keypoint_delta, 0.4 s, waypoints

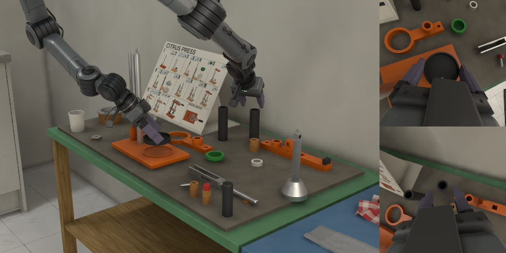R 203 529 1745, 26 74 62, 92 1 -39, 52. L -111 601 1648, 63 77 8, 12 1 -99, 87. Base. Camera 1467, 0 33 94, 100 1 0

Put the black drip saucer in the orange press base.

R500500500 L504521502498500509500500490 B500500500
